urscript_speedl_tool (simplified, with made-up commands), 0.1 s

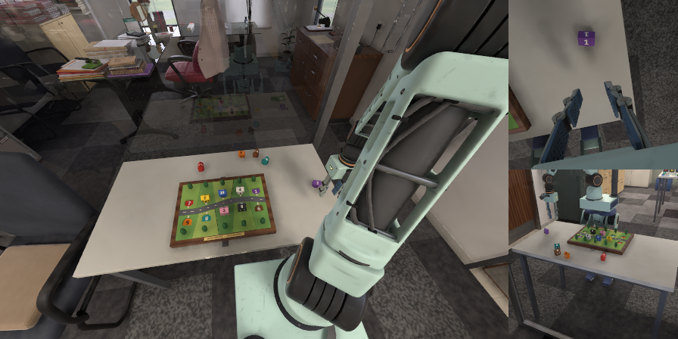R 294 590 376, -1 100 0, 99 1 16, 46. Base. Camera 1412, 0 77 64, 100 0 0

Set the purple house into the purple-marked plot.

speedl(in_tool([0.000, 0.000, 0.000, 0.00, 0.00, 0.00]), a=5)
rq_move(170)
set_base([-0.006, -0.022, 0.00])
